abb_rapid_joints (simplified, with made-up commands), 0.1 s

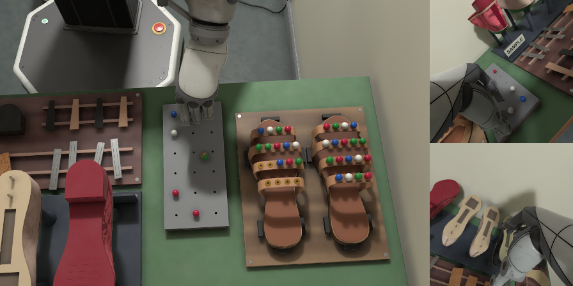R joints 87 30 -58 91 -125 95 -108, 630 56 301, 0 0 -100, 100 0 0, 104, tips 9 -10 133, 25 112 135, 7 113 135, -11 113 131. L joints -10 42 -4 129 29 -69 19, 482 401 33, 7 0 -100, -99 12 -7, 7, tips 17 -34 122, 18 -68 124, 7 -47 80, -11 -43 71. Torso joints 747. Base. Camera 862 483 839, -37 -5 -93, -9 100 -2
T_ROB_R: MoveAbsJ [87.2,29.8,-57.9,90.7,-125.0,94.8,-108.2], v10, fine, tool0;
T_ROB_R: g_MoveTo 103.7;
T_ROB_R: Set_thumb [8.8,-10.0,133.1];
T_ROB_R: Set_index [24.9,112.2,134.9];
T_ROB_R: Set_middle [6.5,112.7,135.3];
T_ROB_R: Set_ring [-11.4,113.1,131.4];
T_ROB_L: MoveAbsJ [-10.0,41.7,-3.8,129.4,29.1,-68.6,19.4], v10, fine, tool0;
T_ROB_L: g_MoveTo 7.3;
T_ROB_L: Set_thumb [16.9,-34.0,122.3];
T_ROB_L: Set_index [18.0,-68.1,124.2];
T_ROB_L: Set_middle [7.0,-46.8,80.1];
T_ROB_L: Set_ring [-10.8,-43.3,71.0];
Set_torso [746.7];
Set_base [0.0,0.0,0.0];

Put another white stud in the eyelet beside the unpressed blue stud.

T_ROB_L: MoveAbsJ [-10.1,41.0,-4.5,128.8,28.2,-68.0,19.2], v30, fine, tool0;
T_ROB_L: g_MoveTo 7.0;
T_ROB_L: Set_thumb [16.7,-34.4,122.3];
T_ROB_L: Set_index [18.0,-67.4,124.1];
T_ROB_L: Set_middle [7.0,-47.0,80.3];
T_ROB_L: Set_ring [-10.8,-43.3,70.6];
